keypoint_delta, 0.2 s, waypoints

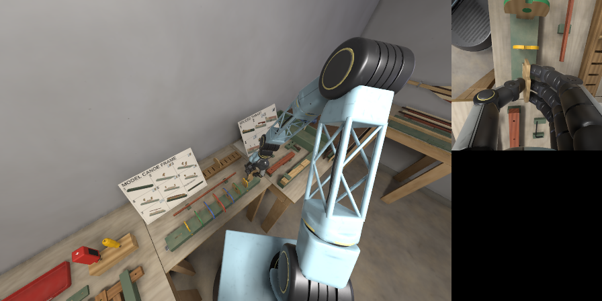R 178 814 540, -16 99 1, -60 -10 79, 0, tips 0 -12 175, 30 11 177, 0 10 178, -30 11 177. Base. Camera 952, 0 74 67, 100 0 0

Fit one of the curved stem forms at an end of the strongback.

R501507502501500499501500499t500525487i500488495m500484493r500488495 B500500500
